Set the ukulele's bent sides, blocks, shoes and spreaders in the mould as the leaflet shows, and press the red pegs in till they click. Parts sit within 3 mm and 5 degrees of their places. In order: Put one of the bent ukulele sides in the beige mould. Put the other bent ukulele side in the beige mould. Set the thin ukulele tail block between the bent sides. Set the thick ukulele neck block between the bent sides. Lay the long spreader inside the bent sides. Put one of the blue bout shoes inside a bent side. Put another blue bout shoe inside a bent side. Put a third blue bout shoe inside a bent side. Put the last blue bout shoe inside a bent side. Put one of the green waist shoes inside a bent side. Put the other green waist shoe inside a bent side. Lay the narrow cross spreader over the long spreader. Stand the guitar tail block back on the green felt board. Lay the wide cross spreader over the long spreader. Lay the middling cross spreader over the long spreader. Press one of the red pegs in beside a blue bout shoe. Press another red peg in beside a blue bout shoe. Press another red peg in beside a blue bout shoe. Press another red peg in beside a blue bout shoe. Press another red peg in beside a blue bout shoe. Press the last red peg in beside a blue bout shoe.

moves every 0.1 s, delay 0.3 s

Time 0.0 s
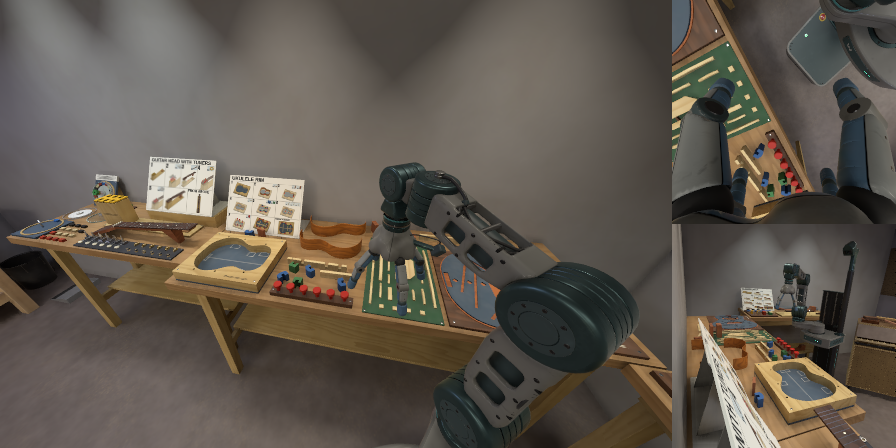C531 R533604356500600500401500484160t500407658i593500658m500593658r407500658e564554293 E491531

hold
R500497500
R500490500e500491500
R500482500e500482500
R500476500e500477500
R500476500e500478500
R500480500e500478500
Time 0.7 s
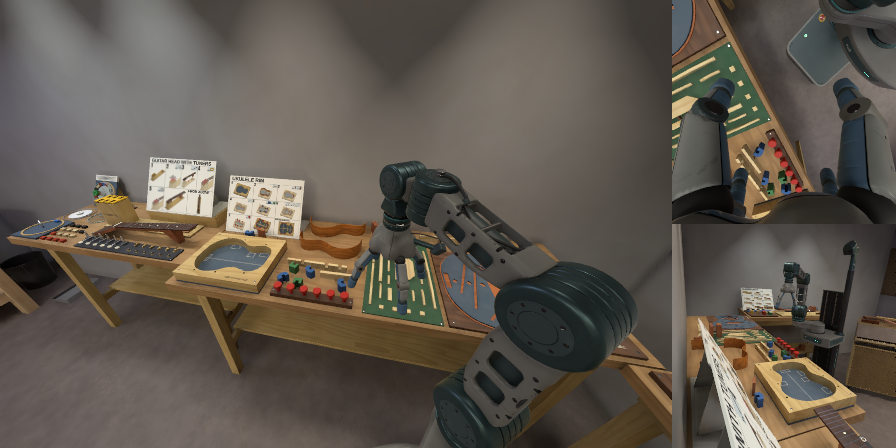C531 R533603356500600500401500484160t500407658i593500658m500593658r407500658e564556293 E491531

R500488500e501483499
hold
hold
hold
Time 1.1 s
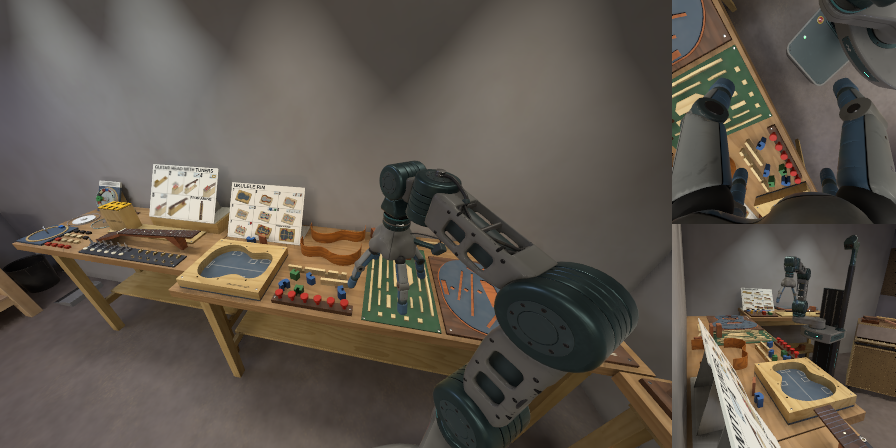C531 R533603356500600500401500484160t500407658i593500658m500593658r407500658e564555293 E491531

hold
hold
R511500501500506500500t500512500i488500500m500488500r512500500
R523500503500514500500
R536500504500525500500t500511499i489500499m500489499r511500499
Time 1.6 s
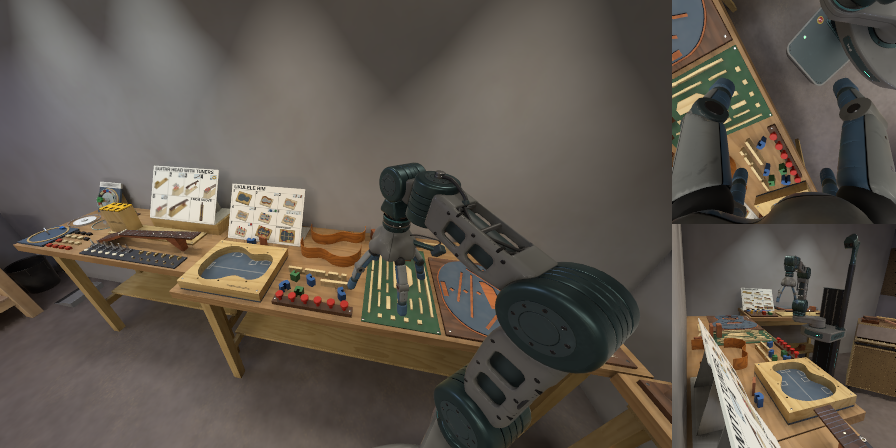C531 R533604356500600500401500484160t500407658i593500658m500593658r407500658e564554293 E491531

R544500505500533500500t500510499i490500499m500490499r510500499
R547500506500538500500t500512500i489500500m500489500r511500500
R546499506500541500500t500512500i488500500m500488500r512500500
R544500505500542499500t500513500i488500500m500488500r512500500
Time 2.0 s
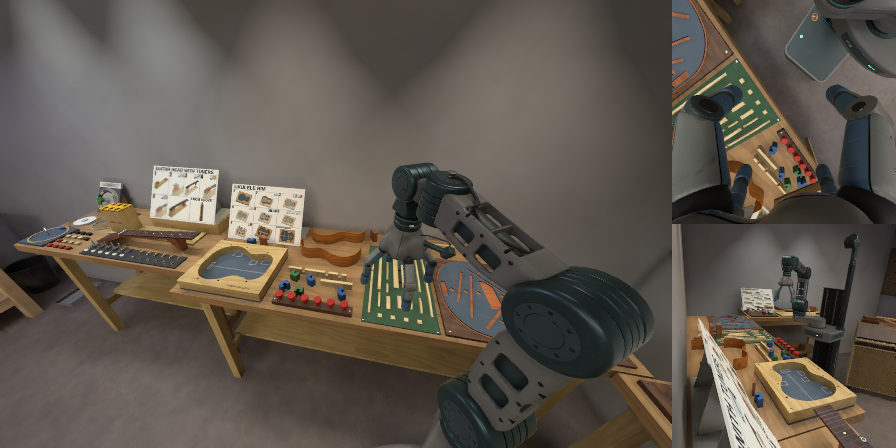C531 R541604357500600500400500504143t500419658i581500658m500582658r419500658e565554291 E491531

R543500505500542499500t500512500i488500500m500488500r512500500
R544500505500542500500t500512500i488500500m500488500r512500500
R545500506500541500500t500512500i488500500m500488500r512500500
R547500506500540499500t500512500i488500500m500488500r512500500
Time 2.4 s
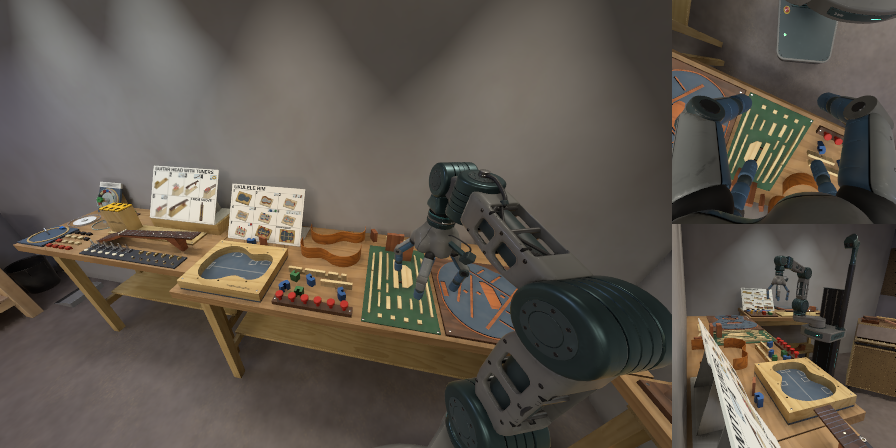C531 R561604359500600500419500558115t500434657i568500658m500568658r432500658e567554289 E491531

R547500506500537499500t500512500i488500500m500488500r512500500
R540500504501528499500t500512500i488500500m500488500r512500500
R529500503501519499500t500512500i488500500m500488500r512500500
R516500502500509499500t500512500i487500500m500488500r513500500e507501504
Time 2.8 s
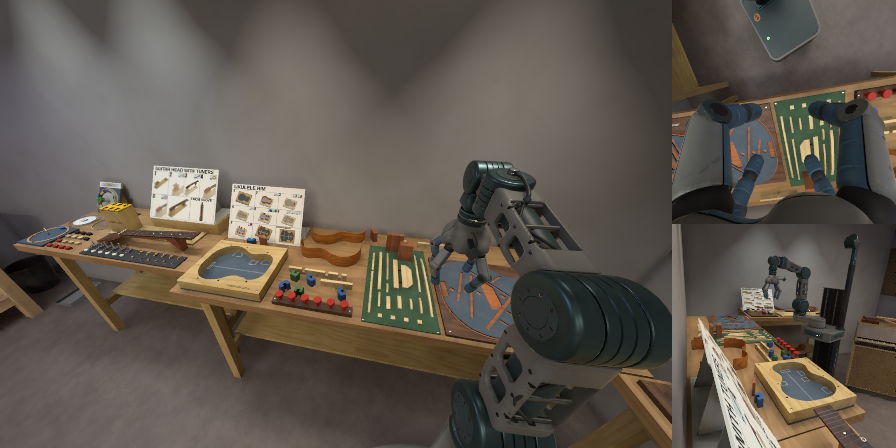C531 R579604361499600499466500594085t500450657i554500658m500554658r446500658e569554292 E491531

R506500501500503500500t500512500i487500500m500487500r513500500e505501501
Rt500505500i487500500m500487500r513500500
Rt500505500i494500500m500494500r506500500
Ri494500500m500494500r506500500
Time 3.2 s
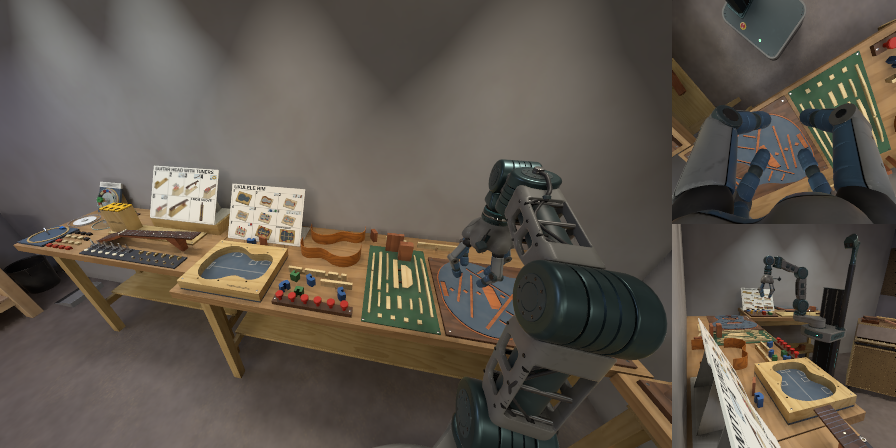C531 R592604362500600500497500600055t500466658i539500658m500539658r461500658e571555295 E491531

Rt500504499i495500498m500495498r505500498
Rt500501500i497500500m500497500r503500500
Ri499500500r501500500 B507500504
B518500512
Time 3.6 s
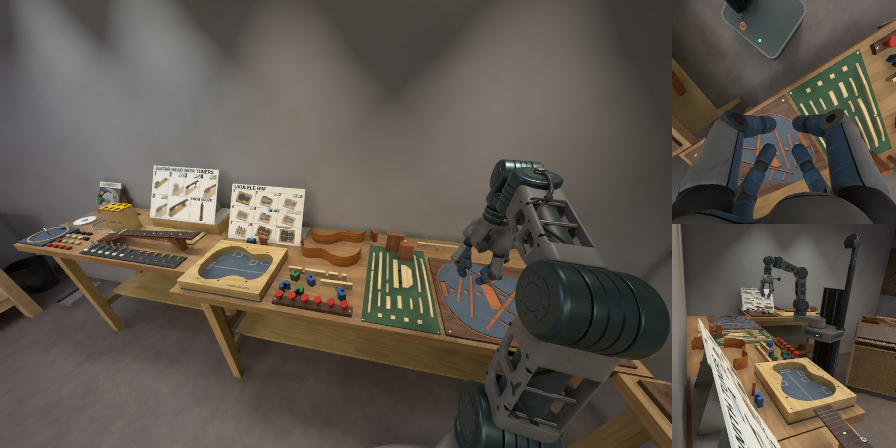C531 R593604363500600500497500600036t500473658i528500658m500529658r472500658e572555295 E491531

B531501521
R498501503 B542501530
B551502534
B557502538
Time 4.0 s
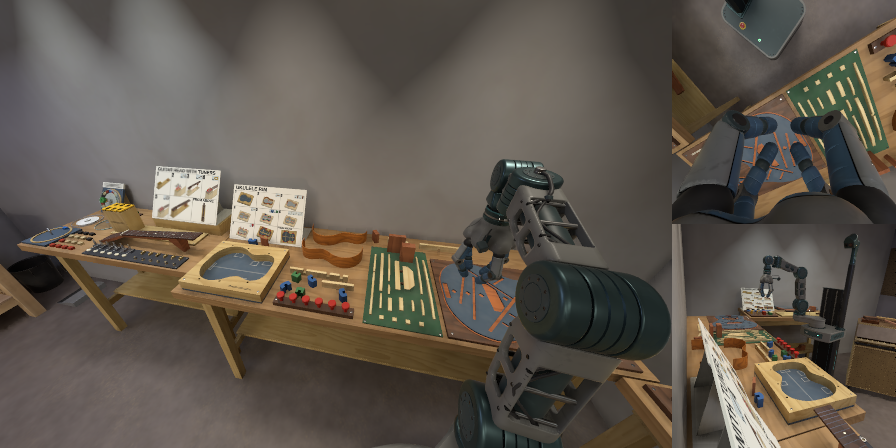C531 R593604363500600501497499600032t500474658i525500657m500526658r475500657e572555296 E491531

B561502541
B563502541
B561502541
B557502538
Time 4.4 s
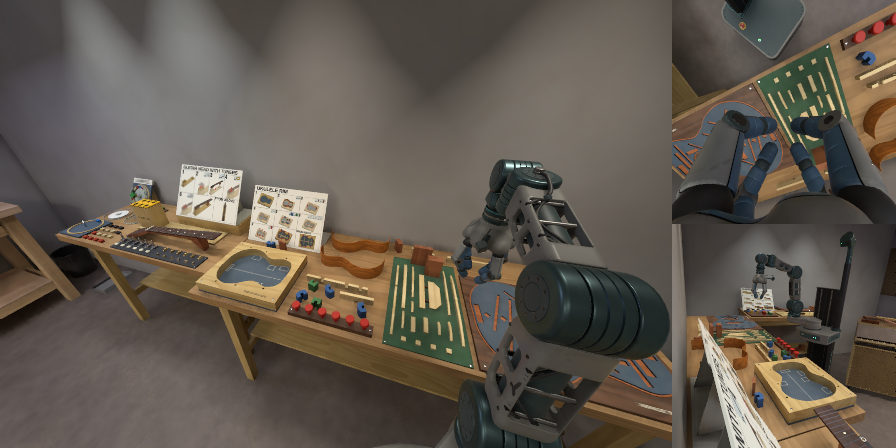C531 R592604363500600500497500600032t500474658i525500657m500526658r475500657e572555295 E491531

B550502533
B540501526
B529501518
B516501510
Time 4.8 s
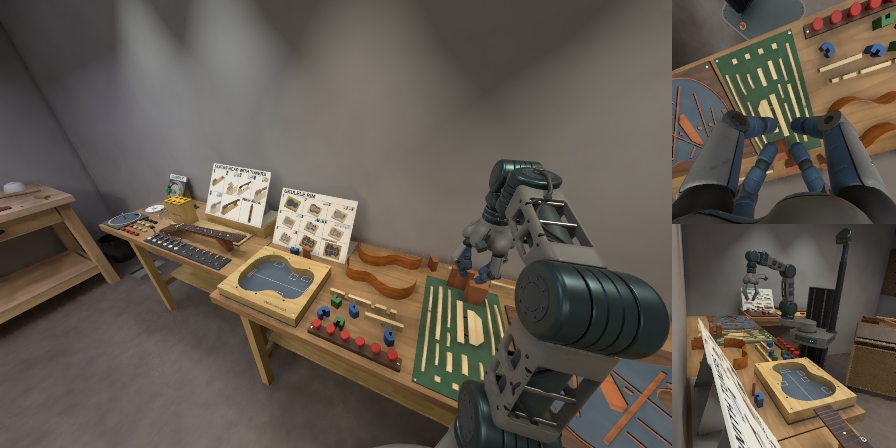C531 R592604363500600500497500600032t500474658i525500657m500526658r475500657e572555295 E491531

R501499498
B501500500
B501500502
B502500505
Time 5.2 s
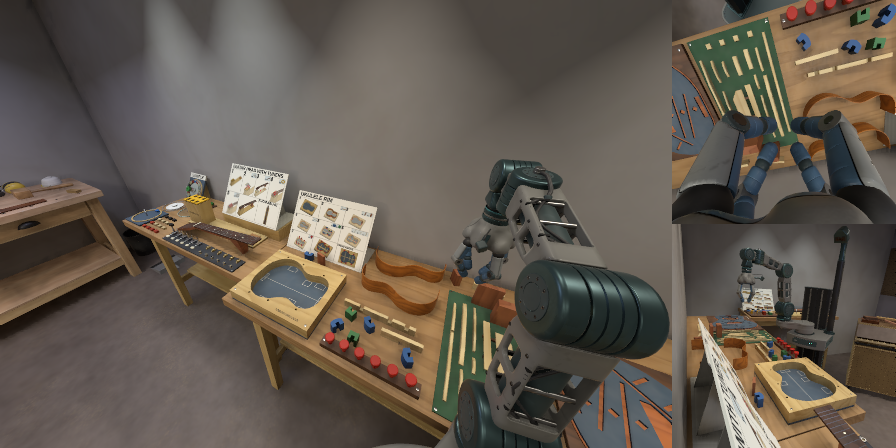C531 R592604362500600500497500600032t500474658i525500657m500526658r475500657e572555295 E491531

B503500508
B504500509
B504500510
B505500511
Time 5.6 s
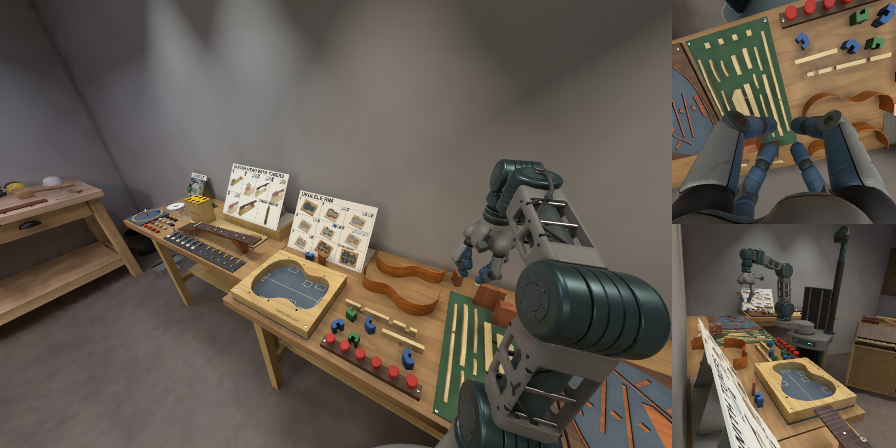C531 R593604362500600500497500600032t500474658i525500657m500526658r475500657e572555295 E491531

B506500512
B507501513
B507501514
B507501514
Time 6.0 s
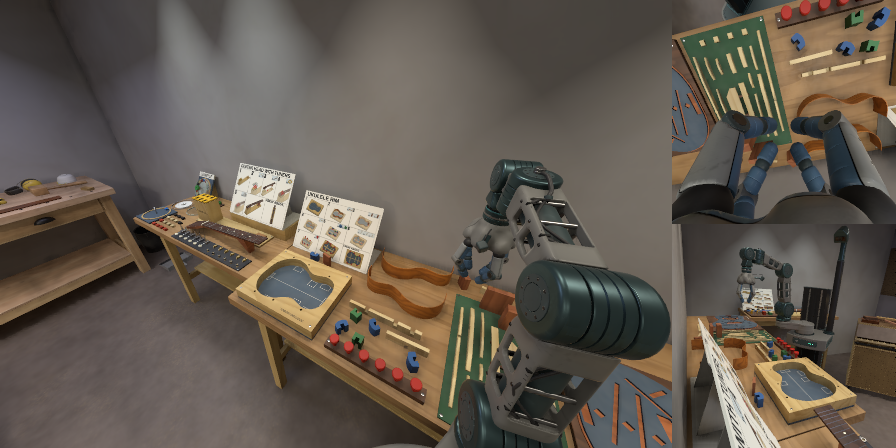C531 R593604363500600500497500600032t500474658i525500657m500526658r475500657e572555295 E491531

B508501515
B509501516
B509501516
B509501516
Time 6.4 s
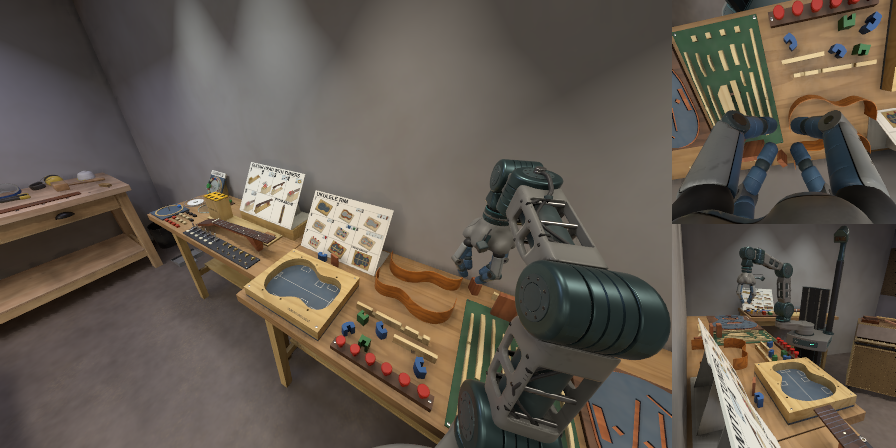C531 R593604363500600500497500600032t500474658i525500657m500526658r475500657e572555295 E491531

B509501517
B509501517
B509501516
B509501516
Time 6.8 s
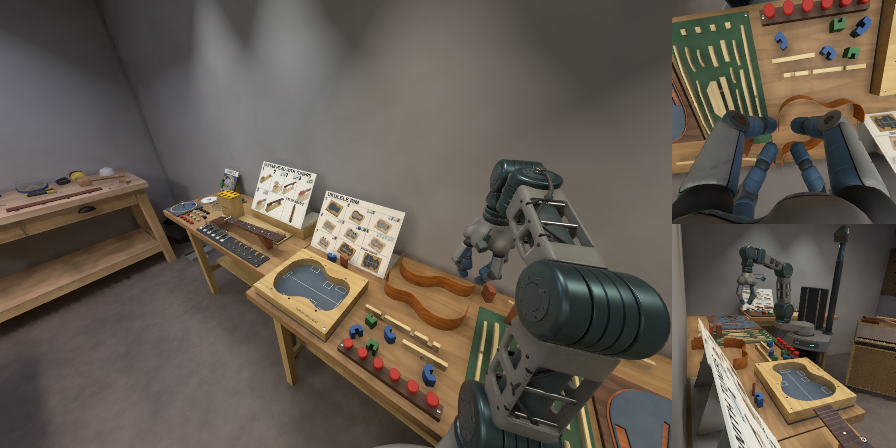C531 R593604363500600500497500600032t500474658i525500657m500526658r475500657e572555295 E491531

B508501516
B508501516
B508501515
B508501514
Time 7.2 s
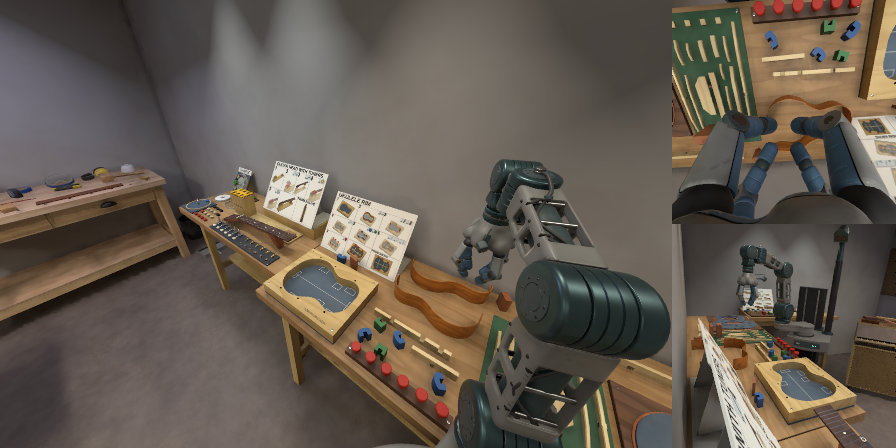C531 R593604363500600500497500600032t500474658i525500657m500526658r475500657e572555295 E491531

B507501513
B506501513
B506501512
B505501511
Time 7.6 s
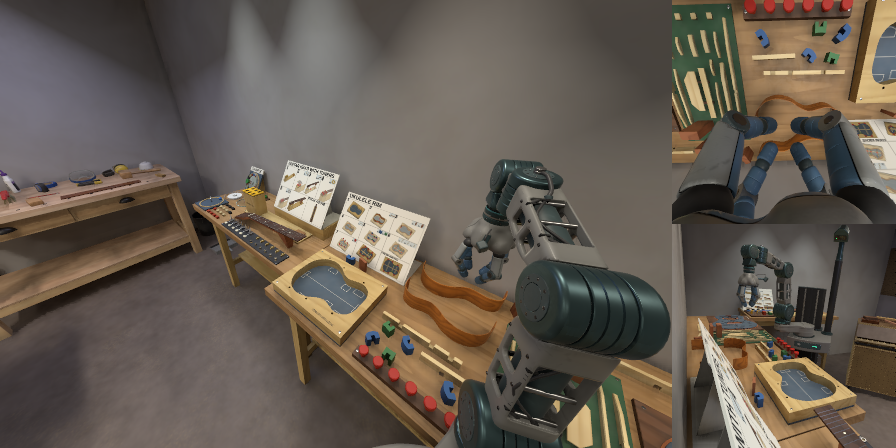C531 R593604362500600500497500600032t500474658i525500657m500526658r475500657e572555295 E491531

B504500508
B504500507
B503500507
B502500506
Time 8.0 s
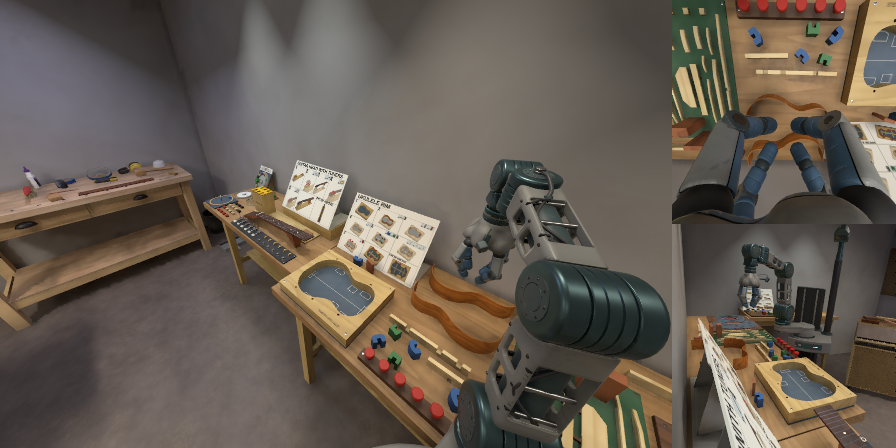C531 R593604362500600500497500600032t500474658i525500657m500526658r475500657e572555295 E491531

hold
B501500502
hold
hold
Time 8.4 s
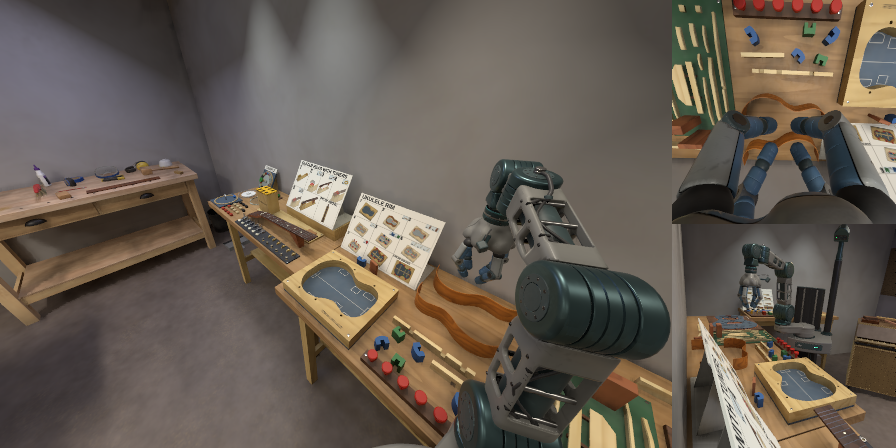C531 R593604362500600500497500600032t500474658i525500657m500526658r475500657e572555295 E491531

hold
hold
hold
hold
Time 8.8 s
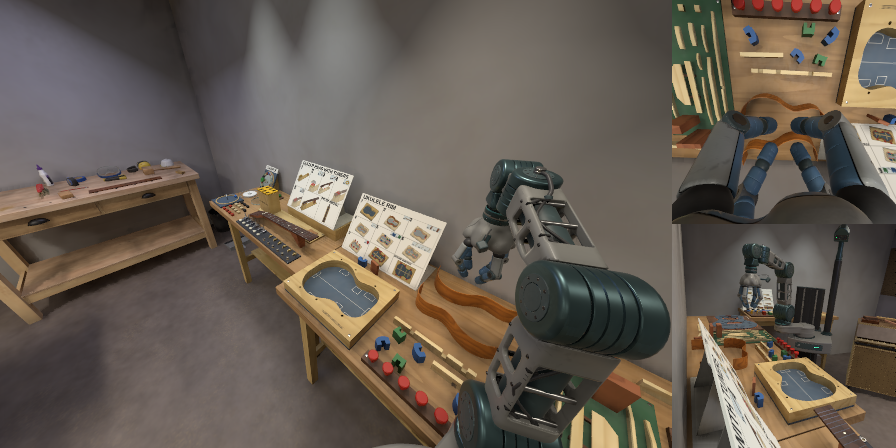C531 R593604362500600500497500600032t500474658i525500657m500526658r475500657e572555295 E491531

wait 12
R507507506500509500500
R515515511500520500500
R521522516500531500500
R523524519500539500500
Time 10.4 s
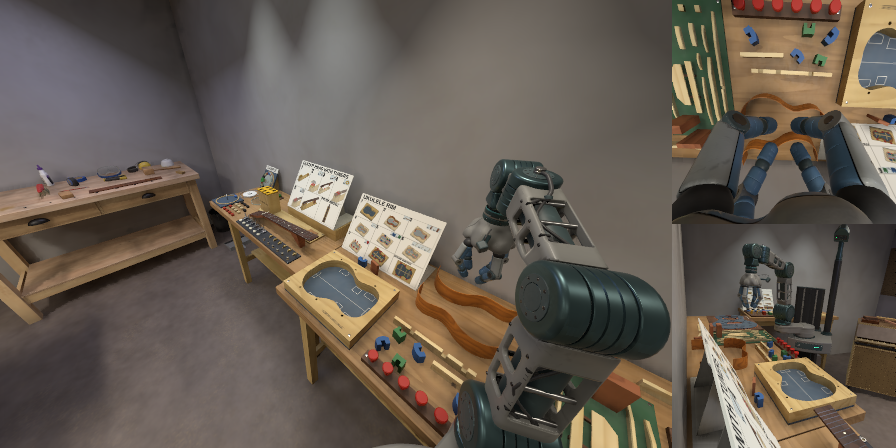C531 R593604363500600500498500600032t500474658i525500657m500526658r475500657e572555295 E491531

R522524519500542500500
R522523518500542500500e507504519
R521522516501543500500e506504518
R519521516501544500500e506506518
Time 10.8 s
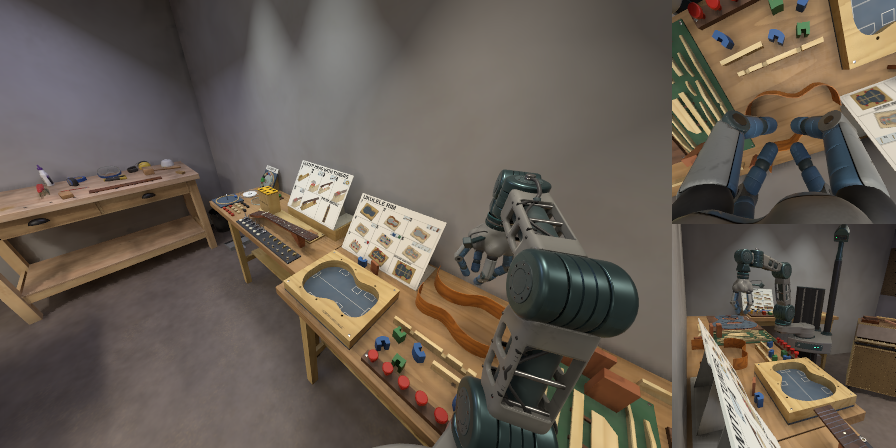C531 R601613370500600499544501590032t500474658i525500657m500526658r475500657e574556303 E491531

R519520516501544499500e507507519
R520520515501544499500
R520520515501544500500
R520520516500544500500
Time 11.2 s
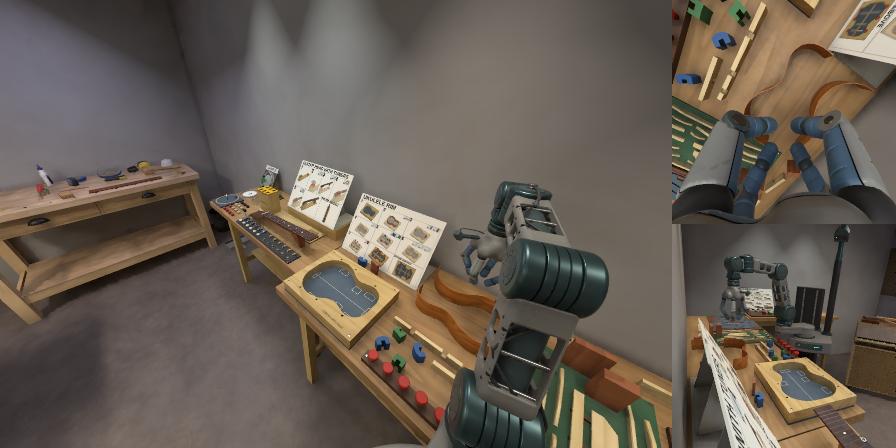C531 R610622376499600499588501547032t500474658i525500657m500526658r475500657e577558311 E491531

R521521517500543500500
R521522518500543499500
R523524518501544499500
R524526519501543499500
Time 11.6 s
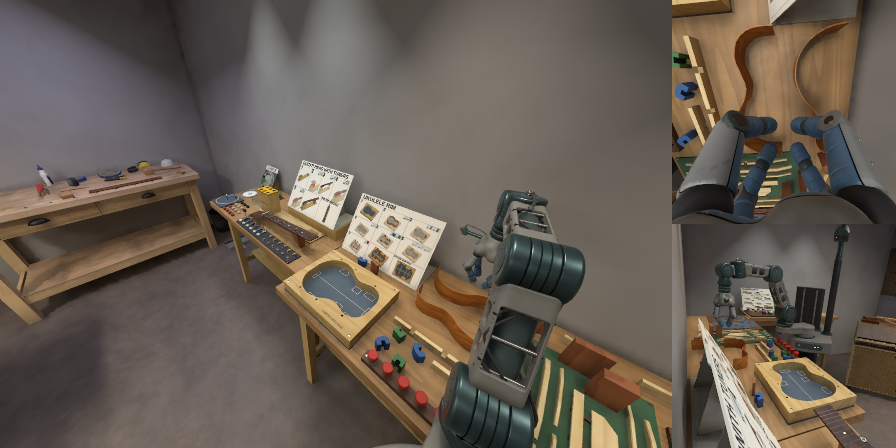C531 R619631383499600499599501484032t500474658i525500657m500526658r475500657e581563320 E491531

R521526516500534499500
R514523512500523499500
R507514507501512499500
hold
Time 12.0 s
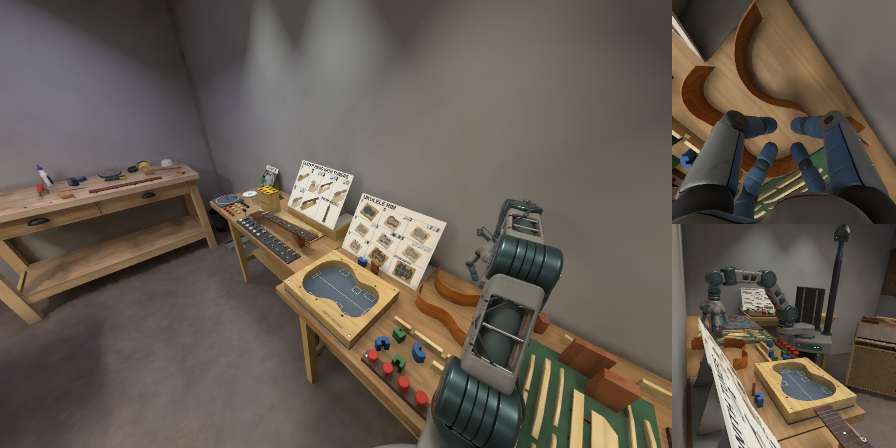C531 R628641390499600500571500430032t500474658i525500657m500526658r475500657e586570331 E491531

R501500500
hold
hold
R498510499
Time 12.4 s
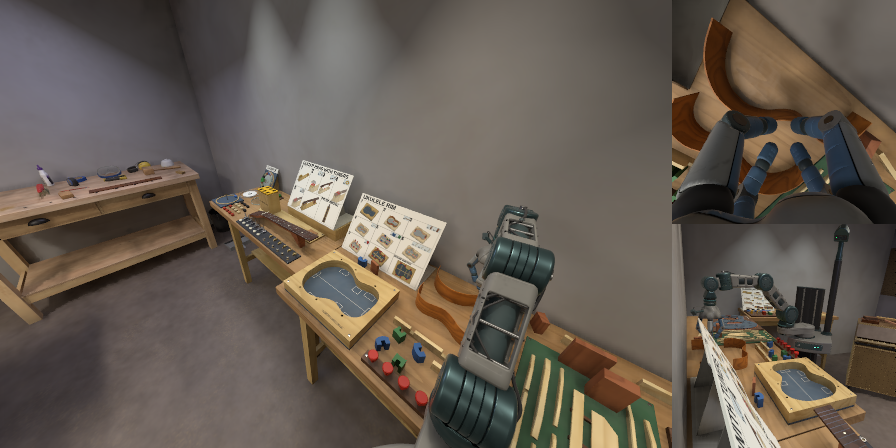C531 R631646393500600500560500420032t500474658i525500657m500526658r475500657e589574335 E491531

R497522499
R497529500
R498530500
R499527500
R499521500
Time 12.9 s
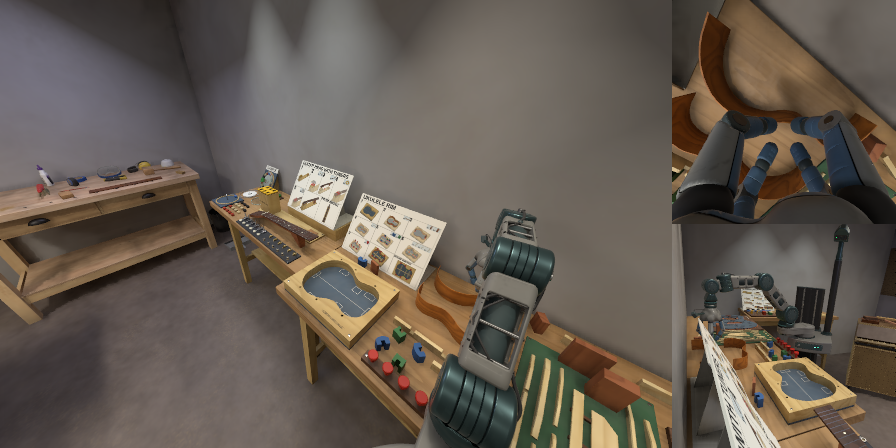C531 R631651393500600500560500420032t500474658i525500657m500526658r475500657e588574335 E491531

R499511500
hold
R500500500
hold
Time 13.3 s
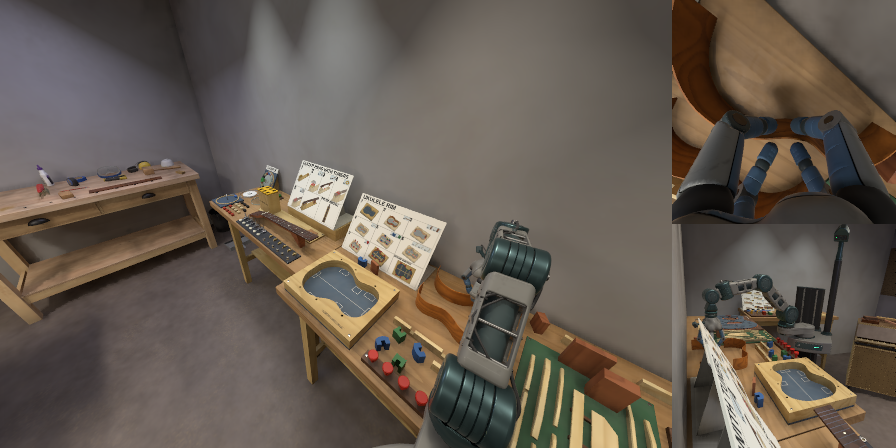C531 R630662393500600500560500420032t500474658i525500657m500526658r475500657e589576337 E491531

hold
Rt500505500i495500500m500494500r505500500
hold
Rt500505500i495500500m500494500r505500500
Rt500505500i495500500m500494500r505500500
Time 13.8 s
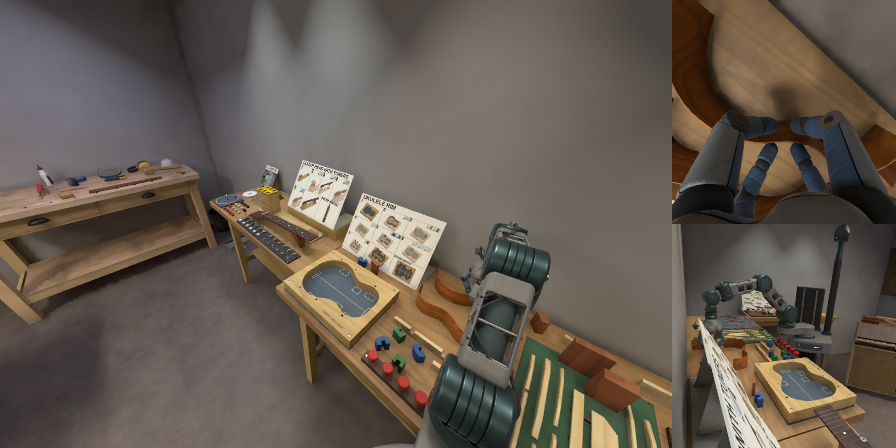C531 R630663393500600500560500420032t500475658i525500657m500526658r475500657e589576337 E491531

Rt500505500i495500500m500494500r505500500
Rt500505500i495500500m500494500r505500500
Rt500506500i495500500m500494500r505500500
Rt500506500i495500500m500494500r505500500
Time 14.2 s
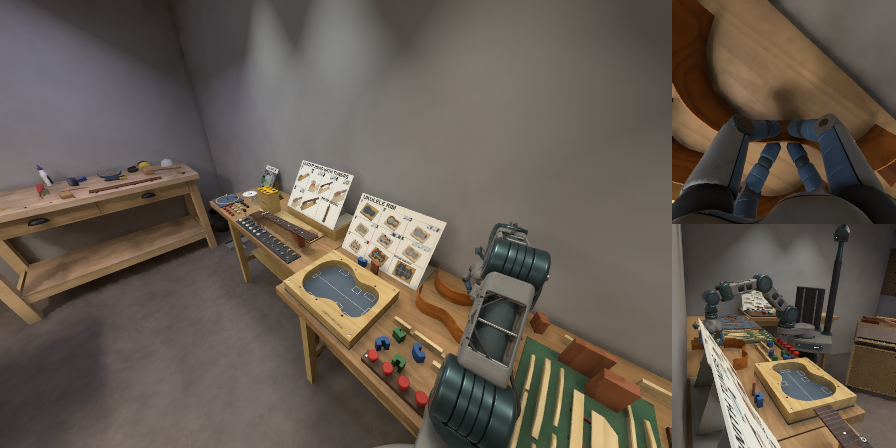C531 R630663393500600500560500420017t500482658i519500657m500518658r481500658e589576337 E491531

Rt500501500i495500500m500499500r505500500
Ri499500500m500499499r503500500
Rt500513493i483500490m500480489r517500490
Rt500524485i468500477m500465475r531500477
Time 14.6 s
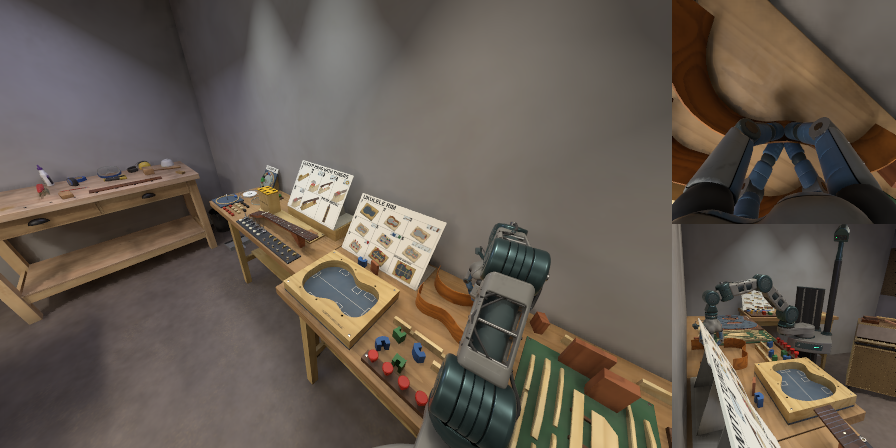C531 R630663393500600500560500420007t500487659i514500658m500513659r486500658e589576337 E491531

Rt500531478i458500464m500457463r541500464
Ri460500465m500459464r539500466
Rt500528480i461500466m500460465
hold
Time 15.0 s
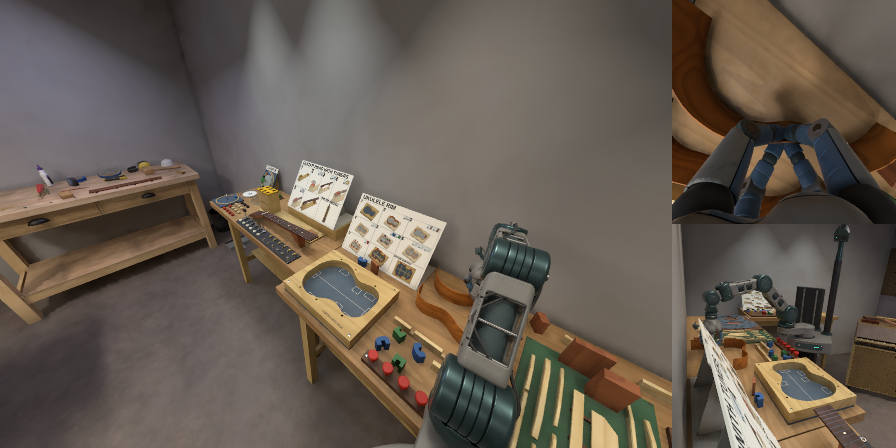C531 R630663393500600500560500420001t500490657i511500657m500509657r490500656e589576337 E491531

hold
R500488500e502498496
R500476499
R500464498
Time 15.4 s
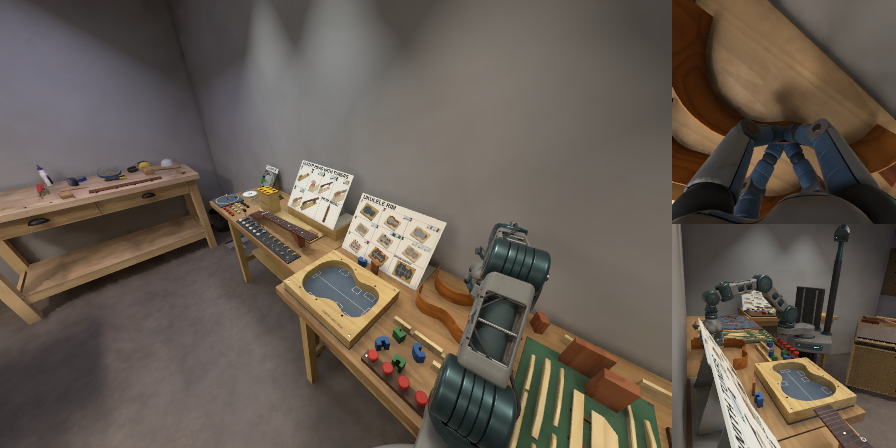C531 R630663393500600500560500420000t500490656i510500656m500509657r490500656e589576337 E491531

R497458497500501500500
R492457491500504500500
R486462480499508500500
R476473468499511500500
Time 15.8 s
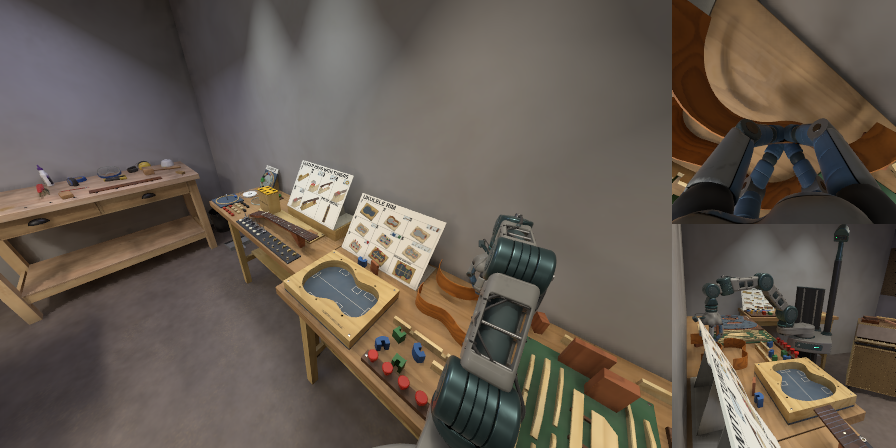C531 R630652392500600500560500420000t500490656i511500656m500509657r490500656e589574335 E491531

R469484460499514500500
R465492453499517500500
R464497451499518501500
R463500450499519501500e468484454
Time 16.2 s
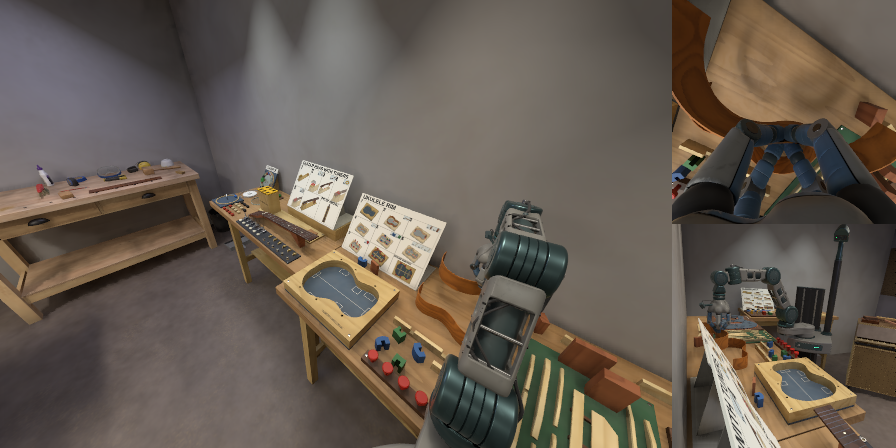C531 R622638383501600500549500413000t500490656i511500656m500509657r490500656e582565326 E491531

R463501450499519500500e468489454
R463500450498519500500
R462500451498518501500
R464500453498516501500
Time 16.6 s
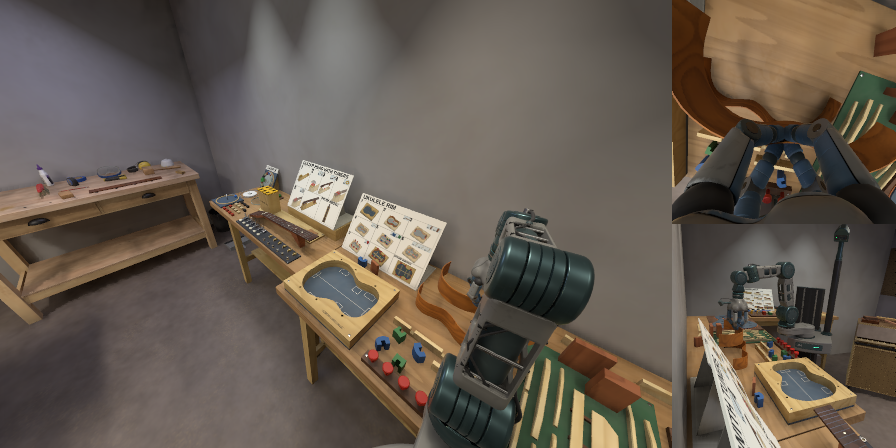C531 R607637362501600500525500403000t500490656i511500656m500509657r490500656e568556308 E491531

R467500456499514501500
R473500464499510501500
R481501474499506501500
R490501487498503501500
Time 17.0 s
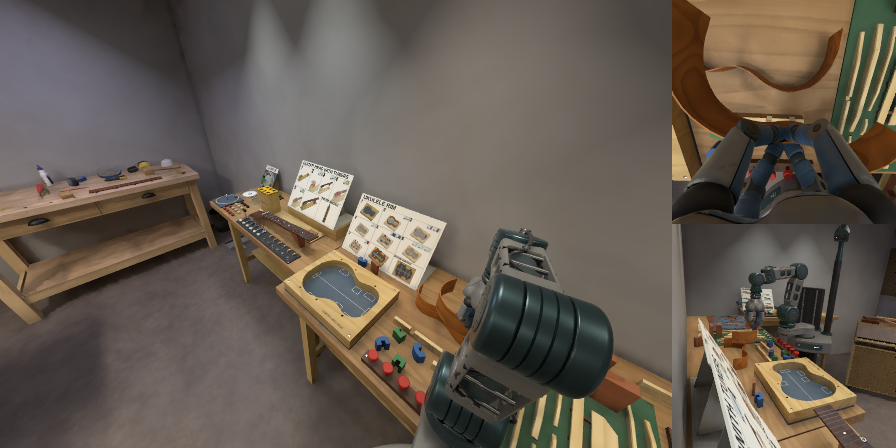C531 R592637342501600499500499400000t500490656i511500656m500509657r490500656e552555288 E491531

R497500496
R500500500499500500500
hold
hold
